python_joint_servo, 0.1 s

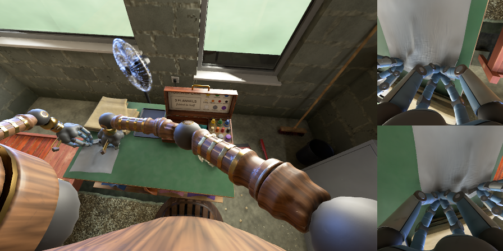R joints -38 57 -70 45 58 -60 33, 463 513 862, -1 34 -94, 71 66 23, 4, tips 0 -12 179, 12 0 180, 0 12 180, -17 3 179. L joints 87 82 -125 77 112 -60 -65, 462 670 862, -1 -34 -94, -71 66 -24, 5, tips 0 13 179, 14 1 180, 0 -12 180, -16 -2 179. Torso joints 477. Camera 101 9 1708, 53 3 -85, 7 -100 0
right.servo_j([-0.656, 1.002, -1.218, 0.783, 1.016, -1.052, 0.584])
right.gripper.move(0.004)
right.move_thumb(0.000, -0.012, 0.179)
right.move_index(0.012, 0.000, 0.180)
right.move_middle(0.000, 0.012, 0.180)
right.move_ring(-0.017, 0.003, 0.179)
left.servo_j([1.523, 1.433, -2.177, 1.347, 1.959, -1.041, -1.133])
left.gripper.move(0.005)
left.move_thumb(0.000, 0.013, 0.179)
left.move_index(0.014, 0.001, 0.180)
left.move_middle(0.000, -0.012, 0.180)
left.move_ring(-0.016, -0.002, 0.179)
torso.move(0.477)

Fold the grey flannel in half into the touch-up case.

right.servo_j([-0.658, 0.998, -1.216, 0.773, 1.018, -1.045, 0.577])
right.gripper.move(0.000)
right.move_thumb(0.000, -0.006, 0.179)
right.move_index(0.003, 0.000, 0.180)
right.move_middle(0.000, 0.004, 0.180)
right.move_ring(-0.012, 0.000, 0.179)
left.servo_j([1.520, 1.426, -2.176, 1.333, 1.962, -1.046, -1.142])
left.gripper.move(0.000)
left.move_thumb(0.000, 0.007, 0.179)
left.move_index(0.006, 0.000, 0.179)
left.move_middle(0.000, -0.003, 0.180)
left.move_ring(-0.013, 0.000, 0.179)
